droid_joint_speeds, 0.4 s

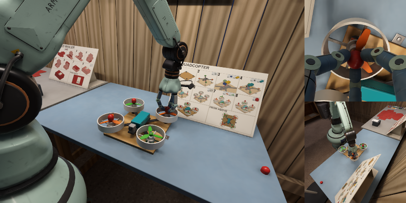R joints 26 24 105 7 42 158, 412 -211 92, 1 0 -100, -99 15 -1, 18, tips 0 -16 147, 15 8 146, -16 9 146. Torso joints 218. Base. Camera -148 -354 406, 83 33 -45, 40 -91 7

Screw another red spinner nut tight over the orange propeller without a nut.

[0.00, -0.01, 0.01, 0.00, 0.00, 0.32, 0.98, 0.000, 0.000, 0.000, 0.000, 0.000, 0.000, 0.000, 0.000, 0.000, 0.000, 0.000, 0.000, 0.000]
